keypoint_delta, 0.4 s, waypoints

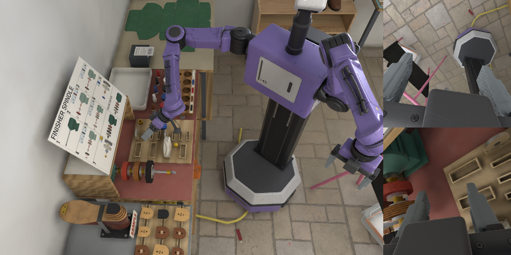R -246 1197 810, -65 74 -18, 25 43 87, 55. L 420 854 422, 0 100 0, -73 0 69, 94. Camera 1347, -3 82 57, 100 4 0

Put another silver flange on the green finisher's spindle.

R427497544564558512552521526 L500500500500500499500500499
